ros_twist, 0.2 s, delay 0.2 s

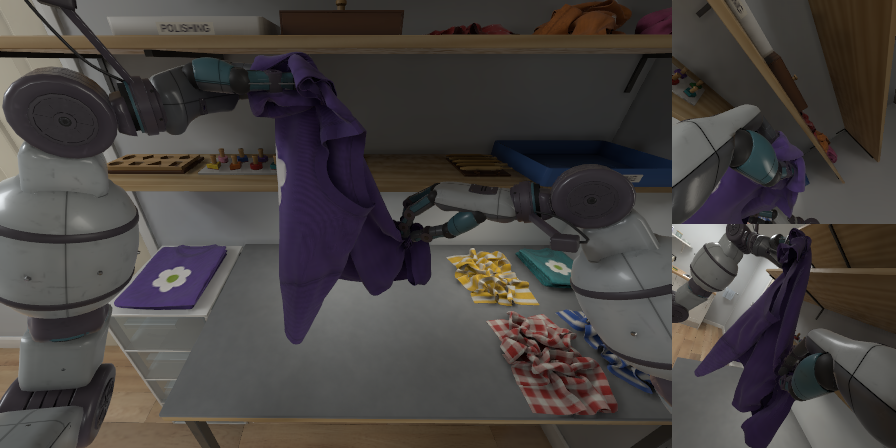R 606 -168 1222, 26 41 -88, 48 73 48, 0, tips 23 68 148, 31 87 154, 5 87 153. L 592 65 1494, -2 -100 0, -100 2 1, 0, tips 24 -46 154, 30 -65 156, 11 -61 155. Base. Head 0 32. Camera 173 -1 1520, 85 0 -52, 0 -100 0

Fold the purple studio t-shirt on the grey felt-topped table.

right_twist: {linear: {x: 0.000, y: 0.000, z: 0.000}, angular: {x: 0.00, y: 0.00, z: 0.00}}
right_gripper: {position: 0.000}
right_thumb: {thumb_x: 0.000, thumb_y: 0.000, thumb_z: 0.000}
right_index: {index_x: 0.000, index_y: 0.000, index_z: 0.000}
right_middle: {middle_x: 0.000, middle_y: 0.000, middle_z: 0.000}
left_twist: {linear: {x: 0.000, y: 0.001, z: -0.003}, angular: {x: 0.01, y: 0.01, z: -0.01}}
left_gripper: {position: 0.000}
left_thumb: {thumb_x: 0.000, thumb_y: 0.000, thumb_z: 0.000}
left_index: {index_x: 0.000, index_y: 0.000, index_z: 0.000}
left_middle: {middle_x: 0.000, middle_y: 0.000, middle_z: 0.000}
cmd_vel: {linear: {x: 0.000, y: 0.000}, angular: {z: 0.00}}
head: {pan: 0.00, tilt: 0.00}
